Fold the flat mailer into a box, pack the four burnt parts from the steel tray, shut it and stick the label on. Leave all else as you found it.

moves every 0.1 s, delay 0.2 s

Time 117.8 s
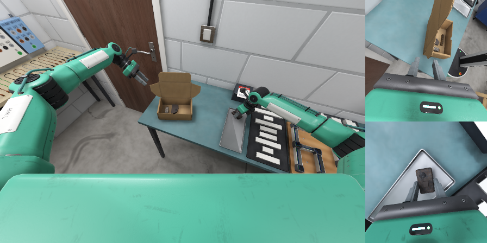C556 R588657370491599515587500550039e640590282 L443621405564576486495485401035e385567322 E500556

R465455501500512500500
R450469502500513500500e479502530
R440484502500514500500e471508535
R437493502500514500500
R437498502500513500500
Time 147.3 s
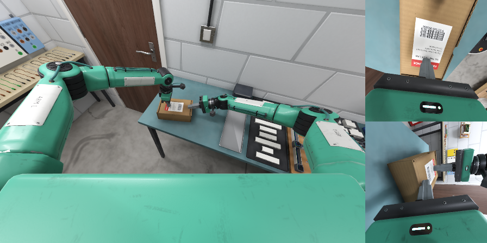C556 R506648377406533511467406504000e616591309 L476649382501600500488500401000e403562332 E500556

R509489497 L495487500
R518475494499500499540 L494472499500500500540
R527466485500500499540 L487462494500500500540
R534468477501500499540 L476464490500500500540e475480491
R538471474500500500540e520488487 L465472488500500500540e469482487
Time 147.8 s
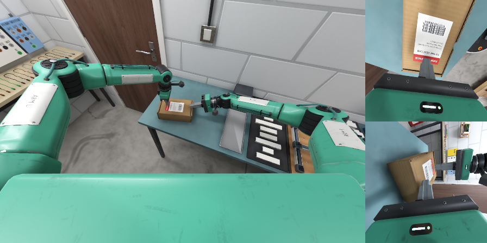C556 R511641374407534511466406505016e625584305 L473641381500600500488500401010e399557329 E500556

R537476474500499500534e530481473 L458480487500500500539e465488483
R531480477500500500500e526483475 L455485488e464491481
R524485482e518487481 L457488488e468494479
R513491490e508494490 L464488489e475495481
R504497496 L472491491
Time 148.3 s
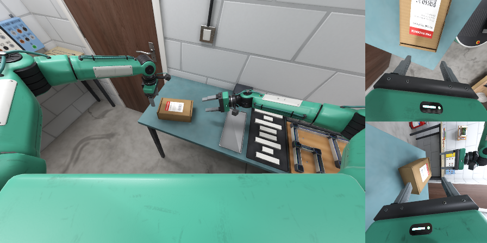C556 R531627362407534512466406504080e641573291 L451628375500600500488500401079e379549320 E500556

L485495495
hold
L500499499
R500499499
hold
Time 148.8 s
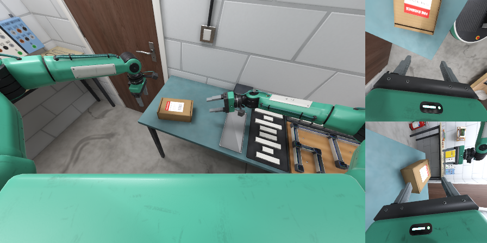C556 R532627361407534511466406504080e641573290 L443626373500600500488500401079e373548315 E500556

hold
hold
hold
hold
hold
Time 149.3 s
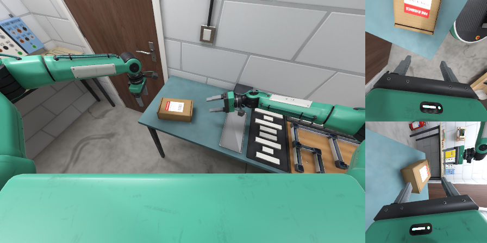C556 R532626361407534511466406504080e641573290 L443626373500600500488500401079e373548315 E500556

hold
hold
hold
hold
hold
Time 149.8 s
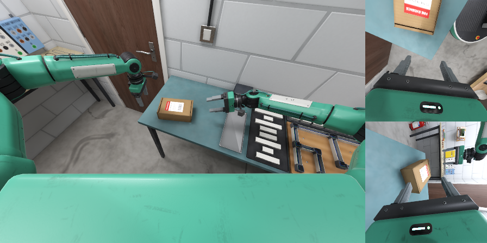C556 R532626361407534511466406504080e641573290 L443626373500600500488500401079e373548315 E500556

done
